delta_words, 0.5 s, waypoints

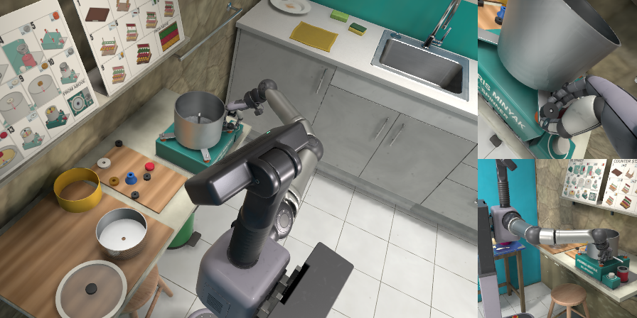R 111 899 986, -6 98 -19, -96 0 28, 21, tips 12 21 105, 20 54 106, 5 55 106, -8 34 55. Base. Camera 1020, 12 74 67, 99 -16 0

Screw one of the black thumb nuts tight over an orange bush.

R right 1 down 1 near 1 cw 6 close 18t503531488i498484494m499485492r500500497 B500500500
